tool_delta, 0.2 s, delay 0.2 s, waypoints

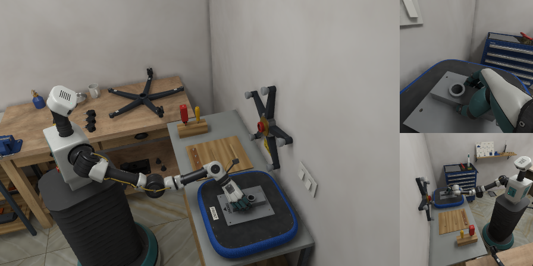R 143 1237 957, 55 83 5, 25 -10 -96, 48, tips 15 13 125, 21 76 125, 4 76 126, -13 75 122, -28 75 109. Base. Camera 1337, -4 64 77, 100 7 0

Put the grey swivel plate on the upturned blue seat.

R499500497500500500485t505543486i500477494m500487496r500494499l500499500 B500499500
